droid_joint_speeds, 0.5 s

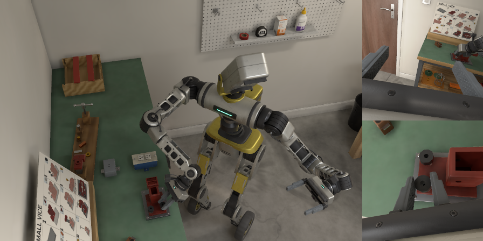R joints 92 8 -113 90 -129 88 120, 535 -57 58, 62 -35 -71, -49 -87 0, 26. L joints -18 36 67 112 -62 80 -50, 326 445 250, 82 -57 -7, -58 -81 -4, 110. Torso joints 418. Base. Camera 1241 494 1497, -59 -38 -71, -55 84 0

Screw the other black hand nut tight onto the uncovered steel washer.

[-0.03, 0.00, -0.02, -0.02, -0.02, -0.02, 0.01, 0.86, 0.00, 0.00, 0.00, 0.00, 0.00, 0.00, 0.00, 0.00, 0.000, 0.000, 0.000, 0.000]
